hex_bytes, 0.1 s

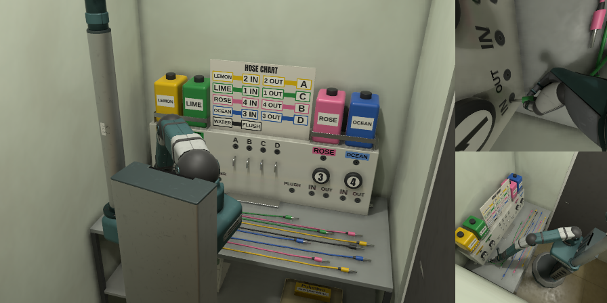R -303 1000 1742, -42 13 90, 19 98 -6, 0, tips 13 39 123, 16 64 125, 6 44 72. Base. Camera 1072, 0 45 89, 100 -1 0

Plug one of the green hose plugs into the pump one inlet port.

800800800800800800FFF8008008008008008008008017F0800800800
